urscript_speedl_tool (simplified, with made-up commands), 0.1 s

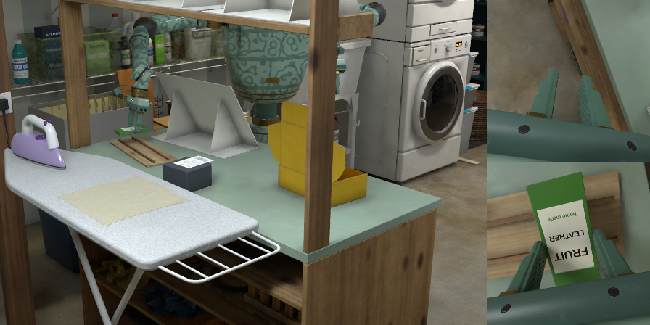R -428 721 2650, -18 98 -11, -54 0 84, 55. L 332 570 2608, 6 89 -45, -99 -1 -14, 26. Base. Camera 1614, 0 31 95, 100 0 0

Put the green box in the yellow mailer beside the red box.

right: speedl(in_tool([0.027, -0.050, -0.265, -0.03, -0.02, -0.11]), a=5)
right: rq_move(141)
left: speedl(in_tool([0.000, 0.000, 0.000, 0.00, 0.00, 0.00]), a=5)
left: rq_move(195)
set_base([0.000, 0.000, 0.00])
